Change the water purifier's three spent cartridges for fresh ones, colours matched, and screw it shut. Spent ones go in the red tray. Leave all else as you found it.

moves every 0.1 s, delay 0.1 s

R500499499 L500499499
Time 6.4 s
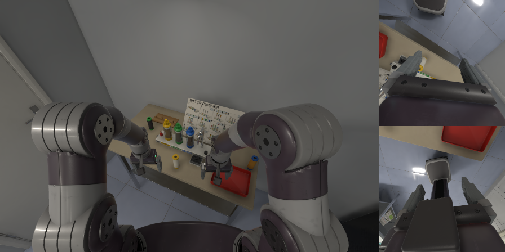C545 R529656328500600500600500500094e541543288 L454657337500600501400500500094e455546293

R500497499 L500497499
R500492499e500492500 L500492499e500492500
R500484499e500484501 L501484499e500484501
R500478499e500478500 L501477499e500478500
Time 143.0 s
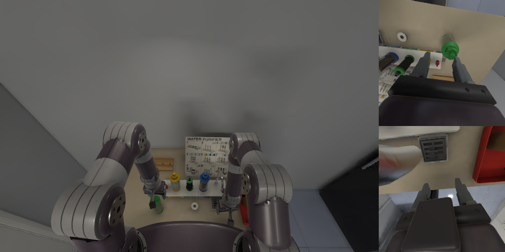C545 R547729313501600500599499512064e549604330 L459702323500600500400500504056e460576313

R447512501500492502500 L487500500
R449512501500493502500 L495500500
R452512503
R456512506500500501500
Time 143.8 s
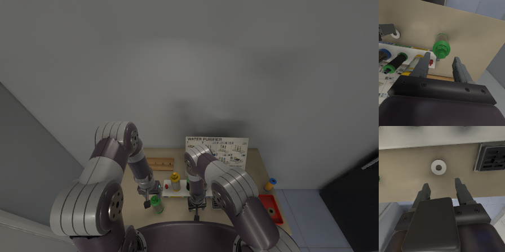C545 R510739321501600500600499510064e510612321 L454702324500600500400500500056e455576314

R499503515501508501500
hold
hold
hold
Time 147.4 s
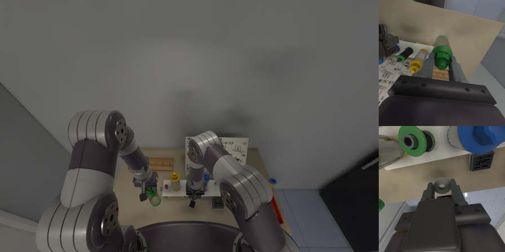C545 R508719331500600500600500500042e514595320 L454680324500600500400500500037e455558304

R491463535 L501472500
R490466539e504488499 L501481501e500487491
R491470538 L501490500
R492474533
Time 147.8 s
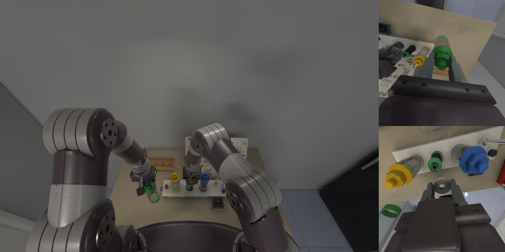C545 R504704346500600500600500500042e518585320 L454670324500600500400500500037e455550295

R494481523
R496487514
R499493506
hold
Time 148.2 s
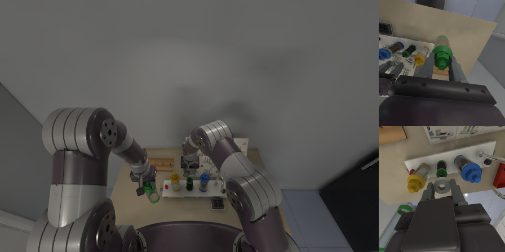C545 R501697355500600500600500500042e519583320 L454670324500600500400500500037e455550294

hold
hold
hold
R500509496
R500520493
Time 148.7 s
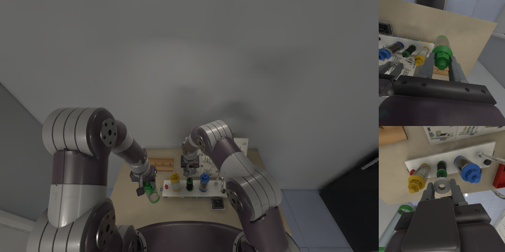C545 R501697355500600500600500500042e519582320 L454670324500600500400500500037e455550295

R500527493500499500500
R500529496
R501524498
R501515498
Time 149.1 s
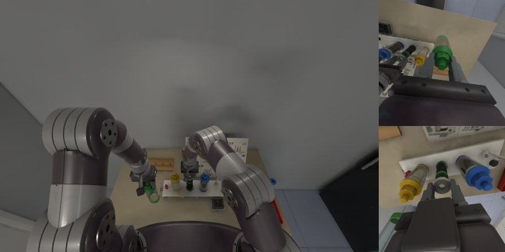C545 R501709353500600499600500501042e517591322 L454670324500600500400500500037e455550295

R501510498
R501508498
R501505499
hold
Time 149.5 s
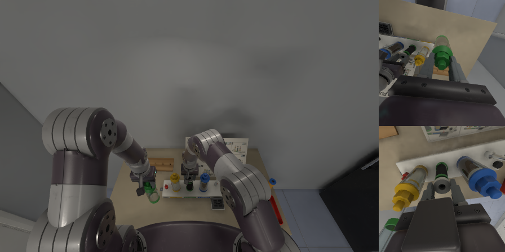C545 R501714353500600500600500501042e517595324 L454670324500600500400500500037e455550295

hold
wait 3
R500498498
hold
hold
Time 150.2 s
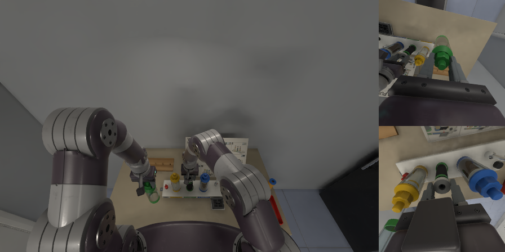C545 R501714353500600500600500500042e517596324 L454670324500600500400500500037e455550295

hold
R501503499
R501506499
R501506499
R501505499
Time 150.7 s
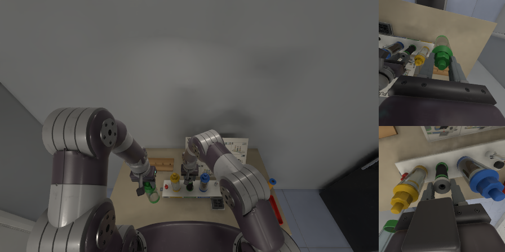C545 R501715353500600500600500500042e517597324 L454670324500600500400500500037e455550295

R501503498
hold
hold
R501500499500500500517
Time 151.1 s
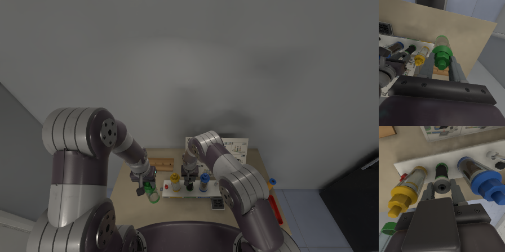C545 R501717353500600500600500500042e516598324 L454670324500600500400500500037e455550294

hold
hold
hold
R500493499
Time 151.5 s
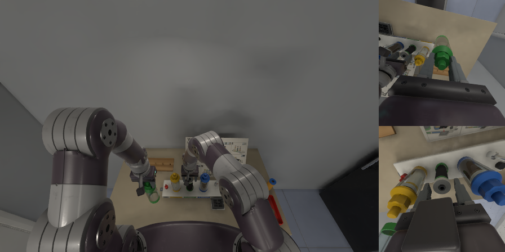C545 R501717353500600500600500500059e517598324 L454670324500600500400500500037e455550295

R500483499
R501472499 L503497498500497500500
R501463499 L507495498500492500500
R502457499 L514495498500487500500
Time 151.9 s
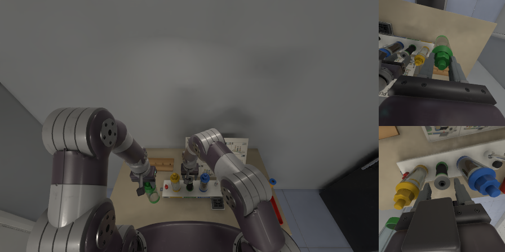C545 R501711353500600500600500500059e517593323 L455670324500600500400500498037e455549294

R505455498 L524497497500483500500
R513457495500499499500 L534499497500479500500
R524461491500498499500 L540499499500474500500
R535471487499497500500 L541499503500470500500
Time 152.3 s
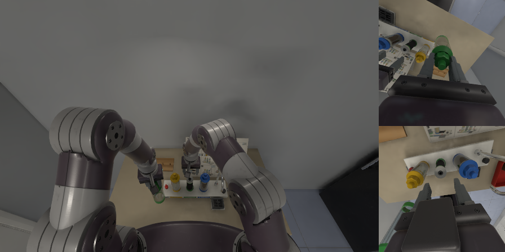C545 R503692352500600501600500501059e521578318 L464669324500600500403499474037e460549294

R543483485499497500500 L540499508500466500500
R547492483499497500500 L538499516501463499500
R550497482 L534499523501460499500
R551499481 L530500529500458499500
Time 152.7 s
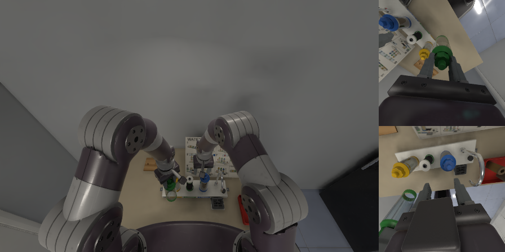C545 R522684346499600500600501506059e535566313 L481669329499600500432499427037e470552297

R552499480 L528499533501456500500
R552499480 L528499535501455500500
R552500480500502499500 L528499534501454500500
R552500480500503499500 L525499531501458500500
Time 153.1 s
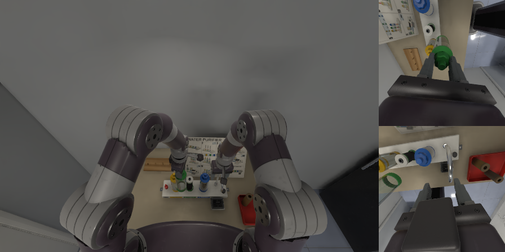C545 R541684340499600500600501506059e545563311 L492669341499600499482499402037e475556303

R551499481499504499500 L520499526501466500500
R549499481499504499500 L514501519501473499500
R545500482500504498500 L508504511501480499500
R538502484500504498500 L503504504501487500500
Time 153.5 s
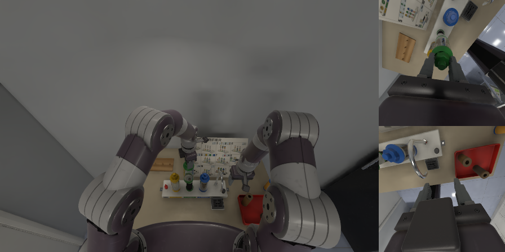C545 R563684333498600500600502500059e559562307 L500669353500600499534499406037e479562309

R530504488 L500501501501494500500
R520508492499500499500
R511512495500497499500
R505511497500497499500
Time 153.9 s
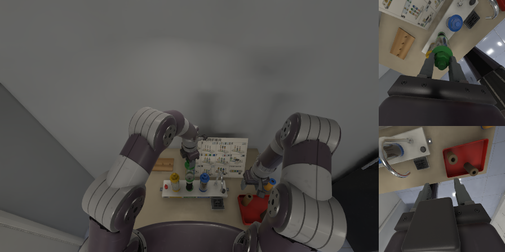C545 R576686328499600500600501497059e568563306 L502670354500600500545500411037e480564311

R501505498
L499499499
hold
hold
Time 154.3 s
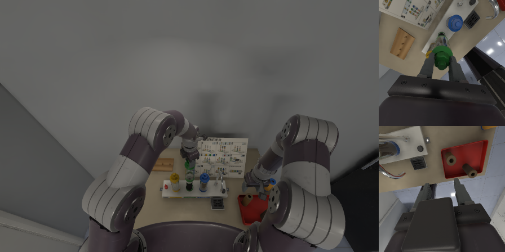C545 R578689328500600500600500500059e569566307 L502671354500600500545500411037e480564310

hold
hold
R498499499 L498499498
L497499498
R498499499
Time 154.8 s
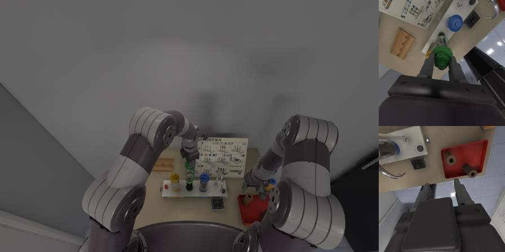C545 R577689328500600500600500500059e569566307 L502671354500600500545500411037e480564310

hold
hold
L499508498
L499518498
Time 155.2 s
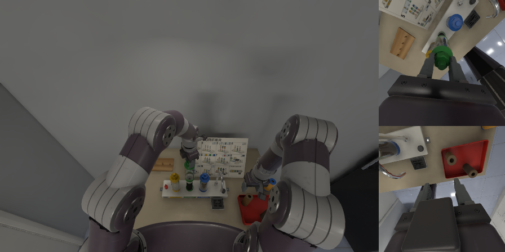C545 R577689328500600500600500500059e569566308 L501671354500600500545500411037e480563310

L499526499
L499531499
L499535499
L499536499
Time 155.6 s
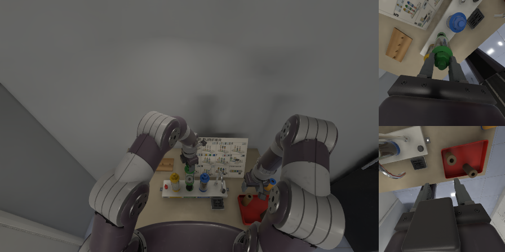C545 R577689328500600500600500500059e569566307 L501683354500600500545500411037e482570315

L499535499
L499533498
L499526499
L499519499
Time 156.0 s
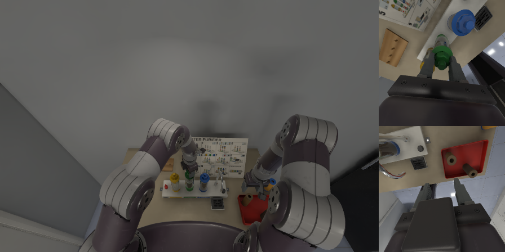C545 R577689328500600500600500500059e569566307 L501698354500600499545499411037e485581320

L499513499
L499510498
L499507499
L499506499
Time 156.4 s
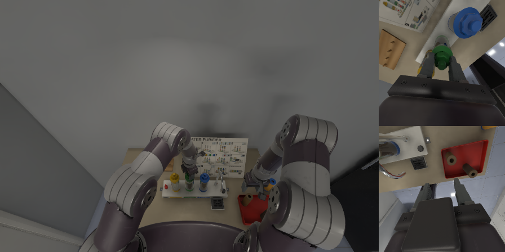C545 R577689328500600500600500500059e569566307 L501704354500600500545500411037e486586322

L498504499
hold
hold
hold
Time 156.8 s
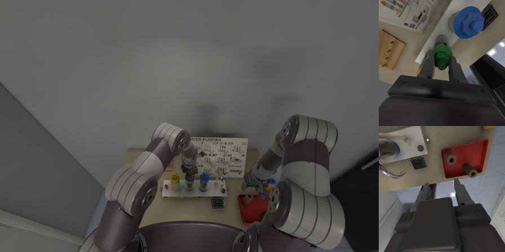C545 R577689328500600500600500500059e569566308 L501705354500600500545500411037e486588323

hold
L499502499500504500500
L499502499500524500500
L499502499500547500500
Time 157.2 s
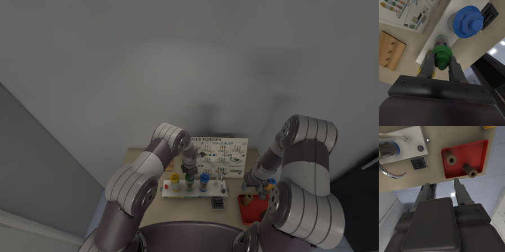C545 R577689328500600500600500500059e569566308 L501705354500600500539500408037e486588323

L499502499500559499500
L499502500500561499500
L499502500500561499500
L499502500500561499500
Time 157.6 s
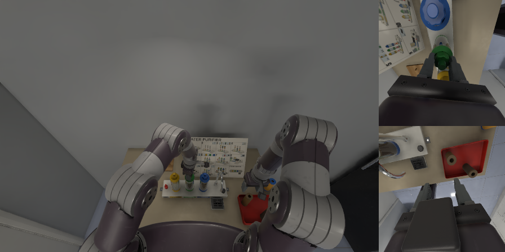C545 R577689328500600500600500500059e569566308 L501705354500600500458500409037e486588323

L499501500500562499500
L499501500500562499500
L499501500499561499500
L499501500499561499500
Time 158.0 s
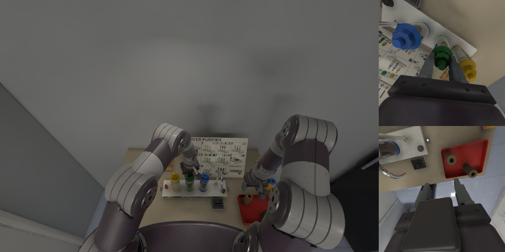C545 R577689328500600500600500500059e569566308 L501705354499600500401499487037e486588323

L499501500499562499500
L499501500500561499500
L500501500499561499500
L500501500499562499500
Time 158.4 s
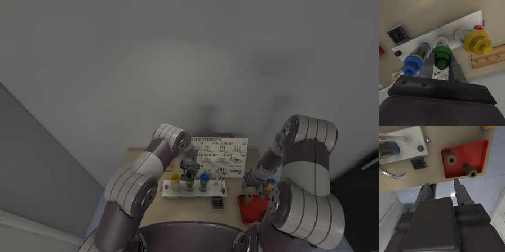C545 R577689328500600500600500500059e569566308 L501706354499600501421499561037e486588323

L500501500499561499500
L500501500499561499500
L500501500499561499500
L500501500498562499500
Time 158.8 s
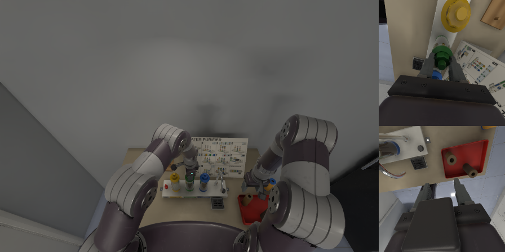C545 R577689328500600500600500500059e569566308 L501706354499600501499499600037e486588323

L500500499498561499500
L500500499498561499500
L499500499499561500500
L499500499499560500500
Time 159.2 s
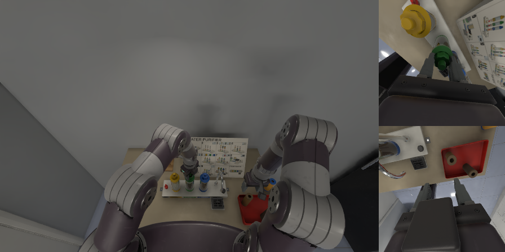C545 R577689328500600500600500500059e569566308 L501706354500600501578499563037e486588322

L499500499499561500500
L499500499499556500500
L499500499499536500500
hold
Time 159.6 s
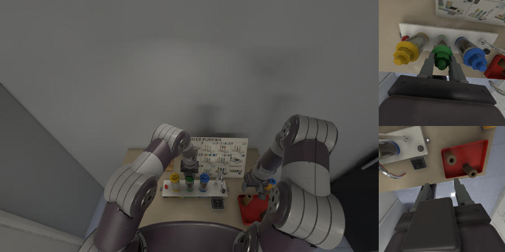C545 R577689328500600500600500500059e569566308 L501706354500600500599500485037e486588322

hold
hold
L499500499500500500512
hold
hold
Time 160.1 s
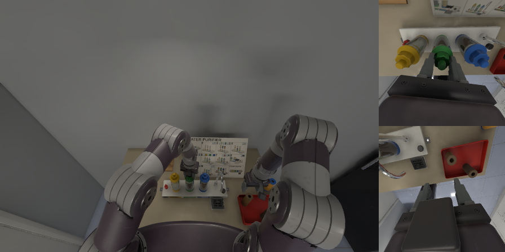C545 R577689328500600500600500500059e569566308 L501706354500600501598500480048e486588322

hold
L499499499500487500500
L499499499500463500500
L499499499500446500500
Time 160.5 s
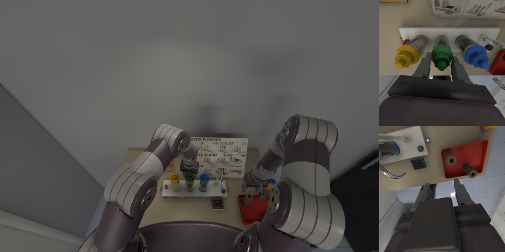C545 R577689328500600500600500500059e569566307 L501706354500600500599500487049e486589322

L499499499500440501500
L499499499500440501500
L499499499500439500500
L499499499500439500500
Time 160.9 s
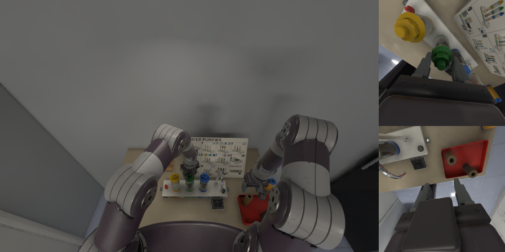C545 R577689328500600500600500500059e569566307 L501706354500600500576500565049e486589322

L498499498500440500500
L499499498500440501500
L499499499500440501500
L499500499500439500500
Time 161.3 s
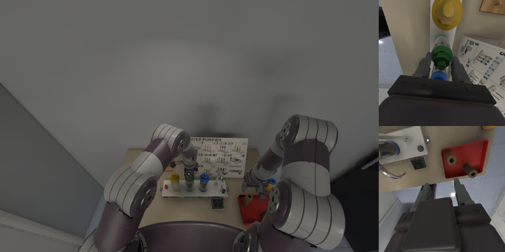C545 R577689328500600500600500500059e569566307 L501706354500600500496500600049e486588322

L499500499500439500500
L499499499500440500500
L499499499500440501500
L498499499500440501500
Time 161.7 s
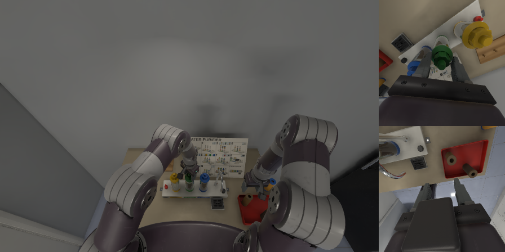C545 R577689328500600500600500500059e569566307 L501706354500600500419500559049e486589322

L499499499500440500500
L499499499500440500500
L499499499500439500500
L499499499501439500500
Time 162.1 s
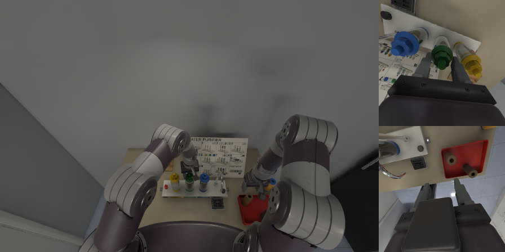C545 R577689328500600500600500500059e569566307 L501706354500600500403500475049e486589322

L499499499501440501500
L499499498500453500500
L499499498500477500500
L498499499500494500460
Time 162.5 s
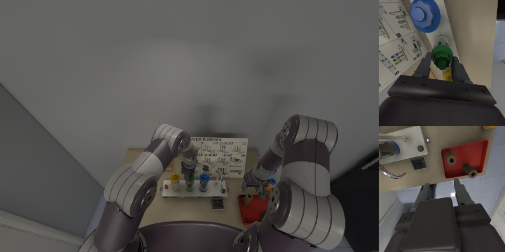C545 R577689328500600500600500500059e569566307 L501706354500600500453500412049e486588322

L499500499500500500460
L499500499500501500463
hold
L499500499500513500500
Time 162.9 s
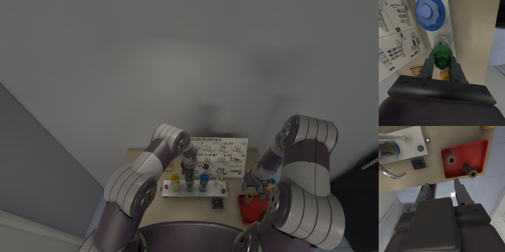C545 R577689328500600500600500500059e569566308 L501706354500600500458500409036e486589322

L499500499500537499500
L499500499500555499500
L499500499500560499500
L499500499500560499500
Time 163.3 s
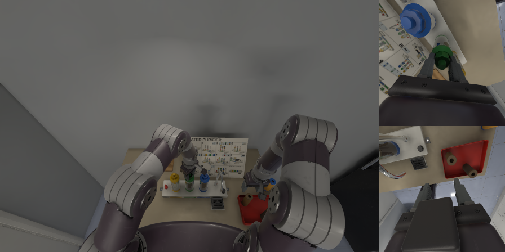C545 R577689328500600500600500500059e569566307 L501706354499600500422500438036e486588322

L499500499500561499500
L499500499499561499500
L498500499499560499500
L498500499499560499500
